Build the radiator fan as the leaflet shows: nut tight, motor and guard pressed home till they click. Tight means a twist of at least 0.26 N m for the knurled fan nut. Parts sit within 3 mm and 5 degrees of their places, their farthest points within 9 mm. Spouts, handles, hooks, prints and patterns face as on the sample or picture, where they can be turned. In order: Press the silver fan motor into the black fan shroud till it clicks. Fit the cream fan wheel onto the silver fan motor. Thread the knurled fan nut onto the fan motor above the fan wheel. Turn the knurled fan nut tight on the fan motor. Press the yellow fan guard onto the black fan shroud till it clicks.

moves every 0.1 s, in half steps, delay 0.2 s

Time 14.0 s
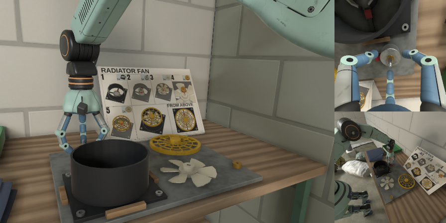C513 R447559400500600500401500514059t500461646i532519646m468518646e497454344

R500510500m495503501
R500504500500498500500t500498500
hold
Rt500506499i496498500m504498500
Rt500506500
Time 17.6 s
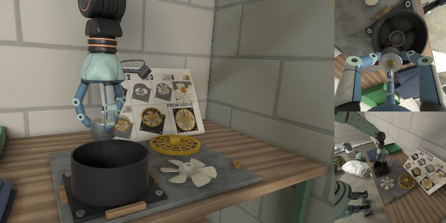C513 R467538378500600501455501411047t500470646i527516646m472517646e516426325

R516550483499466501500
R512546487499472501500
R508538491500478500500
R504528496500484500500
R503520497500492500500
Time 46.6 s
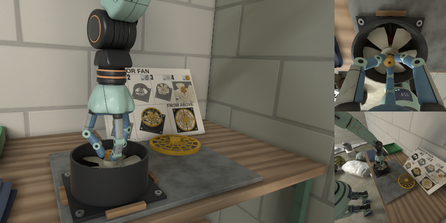C513 R471550373499600501598501479020t500481646i515508646m485508646e515428327

hold
R499502501
hold
Rt500510496i490493495m510491494
R500502500500496500500t500503499i497498499m503497499
R500502500500492500500t500499500i501500500m499500500
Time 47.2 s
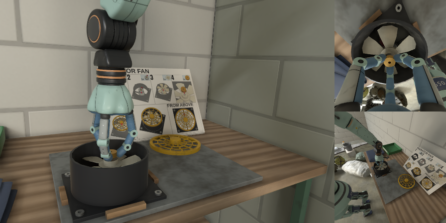C513 R471550373499600501582501443020t500481646i515508646m485508646e515428327

R499502501499490499500t500497500i503501500m497502500
R499502501499482499500t500495500i504502500m496502500
R500502500500446500500t500494500i507503500m494504500
R500500500501410501500t500496500i506503500
R500500500500394500500t500499500i504502500
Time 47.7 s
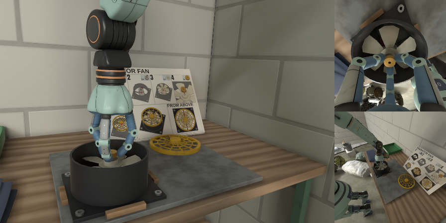C513 R471550373500600500589501454028t500476646i518510646m481510646e514428327

R500500500500390500500
R500500500500388500500
R500498500500388500500
R500498500500390500500
R500500500500390500500
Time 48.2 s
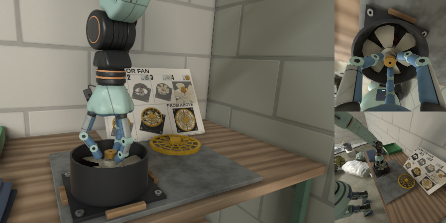C513 R471550373499600501587500550036t500474646i523513646m477513646e514428327

R500500500500390500500
R500500500500390500500
R500500500500390500500
R500500500500390500500
R500500500500390500500
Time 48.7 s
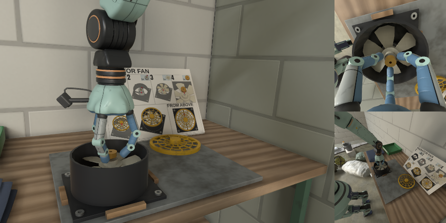C513 R471550373499600501502499600036t500474646i523513646m477513646e515428327

R500500500500390500500
R500500500500390500500
R500500500500388500500
R500500500501390499500
R500500500501390499500
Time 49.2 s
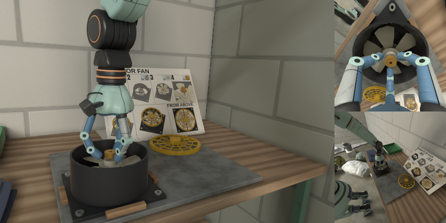C513 R471550373499600501415498553036t500474646i523513646m477513646e515428327

R500500500500388500500
R500500500500388500500
R500500500500390500500
R500498500500390500500
R500498500500390500500
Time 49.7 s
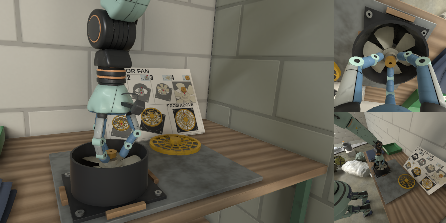C513 R471550373499600501411499454036t500474646i523513646m477513646e515428327

R499500501501388499500
R499500501501388499500
R500500500500390500500t500505500i496498500m503498500
R500500500500390500500
R500500500500396500500t500505500
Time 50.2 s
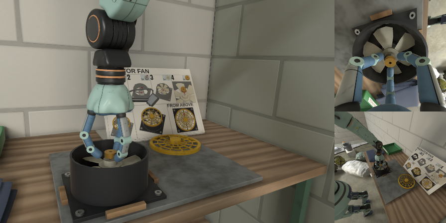C513 R471550373500600501494501400036t500474646i523513646m477513646e514428327

R500500500500434500500t500505500i496498500m503498500
Rt500505500i496498500m503498500
Rt500499500m503498500
Ri496498500m503498500
R500500500500508500500i496498500m499501500
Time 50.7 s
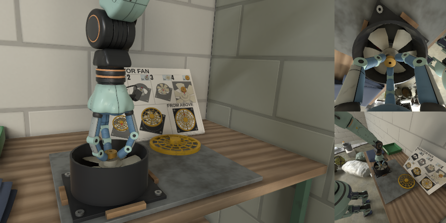C513 R471550373499600501551501414024t500481647i517510646m481510646e514428327

R500500500500546500500t500502500i499500500m501500500
R500500500500588500500t500507498i493497497m507496497
R499500499500608500500t500512495i487494492m513492493
R499500499500610500500t500513494i483492490m516490491
R499500501500612500500
